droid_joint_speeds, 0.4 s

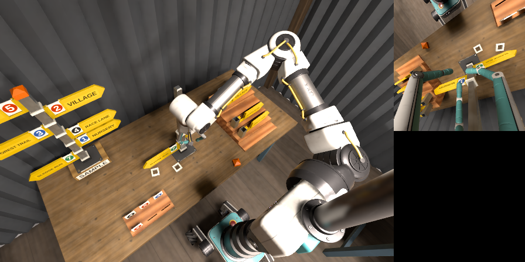R joints 111 19 -111 120 95 -81 65, 482 -9 294, 10 -19 -98, 85 53 -2, 38, tips 0 -25 199, 22 12 200, -22 12 200. Torso joints 354. Base. Camera 102 274 1104, 41 -34 -84, -60 -80 3

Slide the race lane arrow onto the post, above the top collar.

[0.00, 0.63, -0.23, 0.29, -0.31, 0.09, -0.28, 0.78, 0.000, 0.000, 0.000, 0.000, 0.000, 0.000, 0.000, 0.000, 0.000, 0.000, 0.000, 0.000, 0.000]
